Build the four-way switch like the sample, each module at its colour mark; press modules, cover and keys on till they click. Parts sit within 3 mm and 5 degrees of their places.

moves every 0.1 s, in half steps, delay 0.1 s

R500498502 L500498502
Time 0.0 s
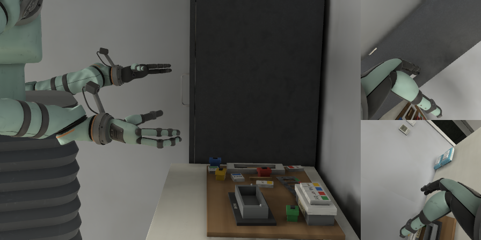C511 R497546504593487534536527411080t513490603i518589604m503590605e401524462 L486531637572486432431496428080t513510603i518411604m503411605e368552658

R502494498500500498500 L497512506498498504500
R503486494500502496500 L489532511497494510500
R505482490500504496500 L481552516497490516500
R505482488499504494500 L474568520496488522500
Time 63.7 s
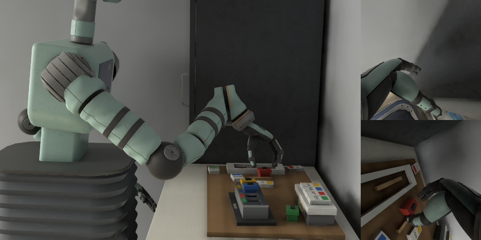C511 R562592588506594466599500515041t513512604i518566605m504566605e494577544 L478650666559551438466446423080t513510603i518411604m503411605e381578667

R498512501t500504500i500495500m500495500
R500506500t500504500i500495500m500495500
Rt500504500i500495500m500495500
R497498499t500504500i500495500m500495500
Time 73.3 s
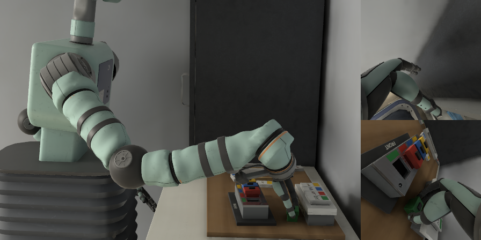C511 R565595514534594494520499598032t513515605i518559606m503559606e479569507 L478650666559551438466446423080t513510603i518411604m503411605e381578667

Rt501510498i500494498m500497498
Rt502520495i500489496m500495497
Rt502526493i499485495m500492497
Rt502524493
R498494501t502524493i499484496m501491498
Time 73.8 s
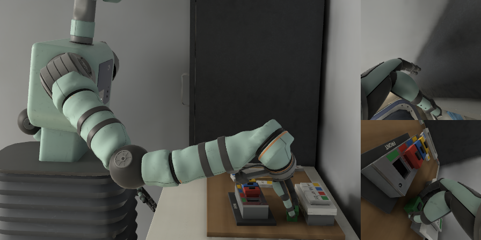C511 R565595514534594494520499598029t513517604i518558605m503559605e479569507 L478650666559551438466446423080t513510603i518411604m503411605e381578667

R496482502
R495470503500504500500
R491454505500518500500
R483444506500532500500
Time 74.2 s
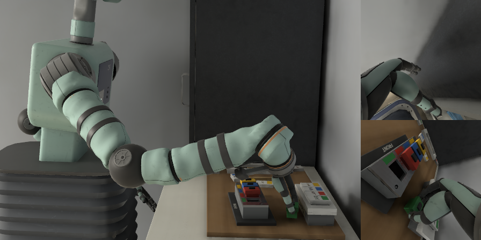C511 R564590514534594493523499597028t513517604i517558605m504558605e477567505 L478650666559551438466446423080t513510603i518411604m503411605e381578667

R475452508500544500500e465510480
R473464509500554500500e461514484
R473472509501556502500e463512485
R471480510501556502500
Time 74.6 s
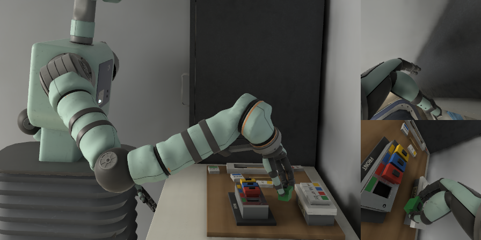C511 R560582515530594482551500586028t513517604i517558605m504558605e471569501 L478650666559551438466446423080t513510603i518411604m503411605e381578667

R473488509501556502500
R473488509502556499500
R473492509502556499500e486508498
R473494509501556502500e495508503
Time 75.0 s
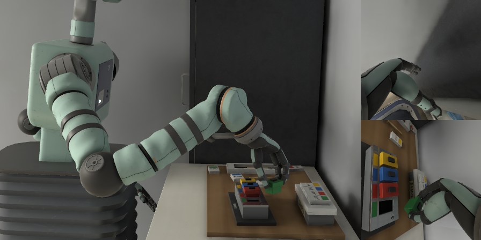C511 R553579516518594471585500553028t513517604i517558605m504558605e464571498 L478650666559551438466446423080t513510603i518411604m503411605e381578667

R473498509501558502500e501506506
R473502509500556500500e505508509
R477510507500548500500
R483516506500540500500
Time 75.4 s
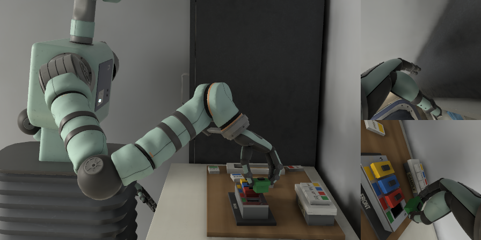C511 R547580518505594467599500514028t513517604i517558605m504558605e464573500 L478650666559551438466446423080t513510603i518411604m503411605e381578667

R489514505500524500500
R495510503
R498504501501500502500
Rt501524493i500484495
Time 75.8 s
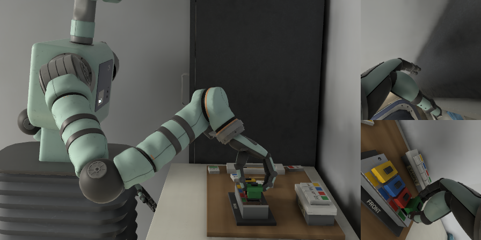C511 R545584518500594466600500499028t513517604i517558605m504558605e464575501 L478650666559551438466446423080t513510603i518411604m503411605e381578667

hold
hold
R498498501498496496500
R496500500497492495500
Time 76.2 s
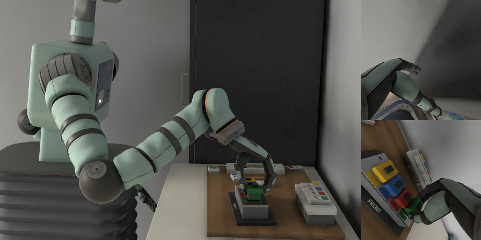C511 R545584518499594467600500499028t513517604i518558605m504558605e464574501 L478650666559551438466446423080t513510603i518411604m503411605e381578667

R496502500498494496500
R498504501
R499508503
R499508503
